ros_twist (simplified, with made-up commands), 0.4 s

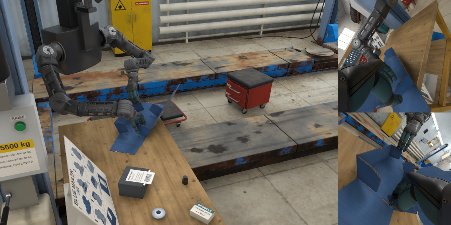R 606 -139 865, 21 8 -97, -36 93 0, 0, tips 15 39 123, 20 50 125, 4 51 124, -12 52 121. L 427 58 915, 34 14 -93, -36 93 1, 42, tips 15 -18 125, 21 -75 125, 4 -75 125, -13 -76 122. Base. Camera 1614 -1296 1879, -49 71 -51, 82 57 1

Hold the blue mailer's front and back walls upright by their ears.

right_twist: {linear: {x: -0.014, y: -0.006, z: -0.015}, angular: {x: 0.11, y: -0.25, z: -0.04}}
right_gripper: {position: 0.000}
right_thumb: {thumb_x: 0.000, thumb_y: 0.000, thumb_z: 0.000}
right_index: {index_x: 0.000, index_y: 0.000, index_z: 0.000}
right_middle: {middle_x: 0.000, middle_y: 0.000, middle_z: 0.000}
right_ring: {ring_x: 0.000, ring_y: 0.000, ring_z: 0.000}
left_twist: {linear: {x: 0.020, y: -0.010, z: -0.080}, angular: {x: -0.01, y: -0.01, z: -0.04}}
left_gripper: {position: 0.029}
left_thumb: {thumb_x: 0.000, thumb_y: -0.014, thumb_z: 0.000}
left_index: {index_x: 0.000, index_y: 0.015, index_z: 0.000}
left_middle: {middle_x: 0.000, middle_y: 0.018, middle_z: 0.000}
left_ring: {ring_x: 0.000, ring_y: 0.019, ring_z: 0.000}
cmd_vel: {linear: {x: 0.000, y: 0.000}, angular: {z: 0.000}}
